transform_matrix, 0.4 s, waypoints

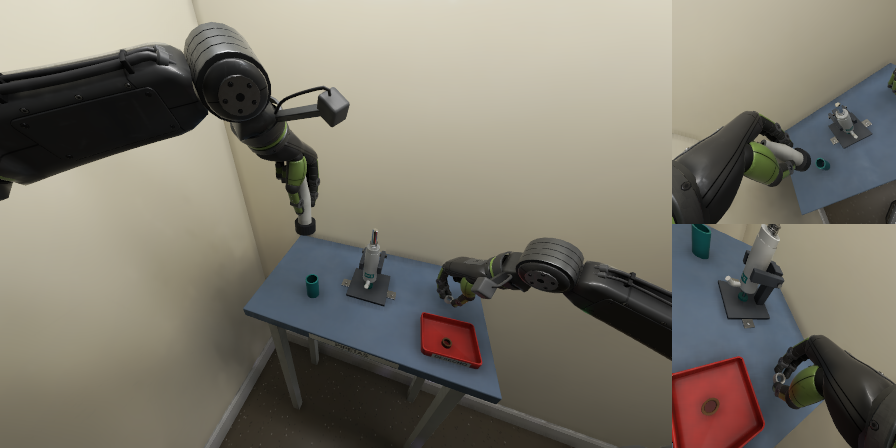R 372 -359 45, 0 0 -100, 98 17 0, 11, tips 15 33 124, 24 59 125, 6 58 125, -10 41 57, -22 41 52. L 468 -47 285, 0 0 -100, -86 51 0, 16, tips 14 -30 124, 24 -61 126, 7 -62 125, -10 -43 56, -22 -42 50. Base. Camera 107 -23 485, 80 -19 -57, -23 -97 0
right matrix: -0.173 0.985 0.000 0.372 0.985 0.173 -0.002 -0.359 -0.001 0.000 -1.000 0.045; gripper: 0.011; thumb: 0.015 0.033 0.124; index: 0.024 0.059 0.125; middle: 0.006 0.058 0.125; ring: -0.010 0.041 0.057; little: -0.022 0.041 0.052
left matrix: -0.506 -0.863 -0.001 0.468 -0.863 0.506 -0.003 -0.047 0.003 -0.001 -1.000 0.285; gripper: 0.016; thumb: 0.014 -0.030 0.124; index: 0.024 -0.061 0.126; middle: 0.007 -0.062 0.125; ring: -0.010 -0.043 0.056; little: -0.022 -0.042 0.050
base: 0.000 0.000 0.000

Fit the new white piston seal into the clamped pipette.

right matrix: -0.190 0.982 0.003 0.377 0.982 0.190 -0.001 -0.352 -0.001 0.002 -1.000 0.063; gripper: 0.000; thumb: 0.016 0.044 0.120; index: 0.023 0.053 0.123; middle: 0.006 0.054 0.123; ring: -0.011 0.042 0.056; little: -0.021 0.041 0.051
left gripper: 0.001; thumb: 0.019 -0.056 0.114; index: 0.020 -0.044 0.120; middle: 0.006 -0.050 0.120; little: -0.021 -0.042 0.050
